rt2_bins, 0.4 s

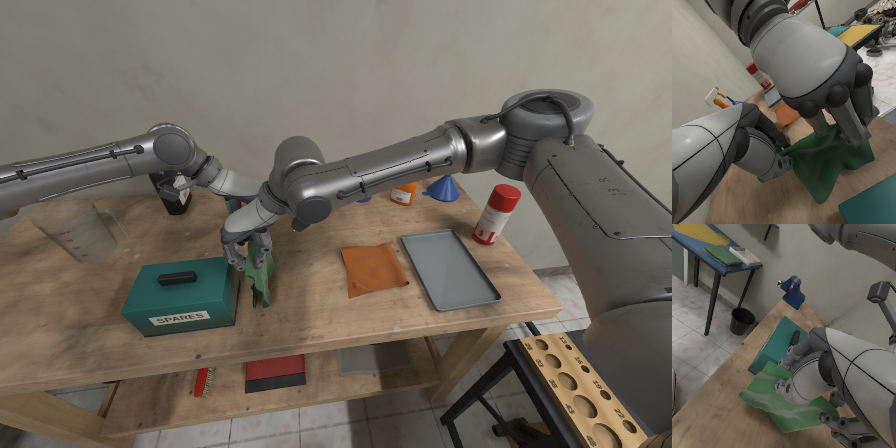R 509 107 312, 0 2 -100, 0 100 2, 1, tips 18 45 132, 25 62 135, 6 61 134, -11 47 60. L 610 107 313, -1 -3 -100, -1 100 -3, 1, tips 18 -44 133, 25 -61 135, 7 -62 135, -11 -47 60. Base. Head -8 42. Camera 140 -9 737, 73 -10 -67, -14 -99 0

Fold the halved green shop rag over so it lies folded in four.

0 128 107 123 128 128 128 255 128 128 128 128 128 128 128 128 128 128 128 128 128 107 123 128 127 128 255 128 128 128 128 128 128 128 128 128 128 128 128 128 128 128 128 128
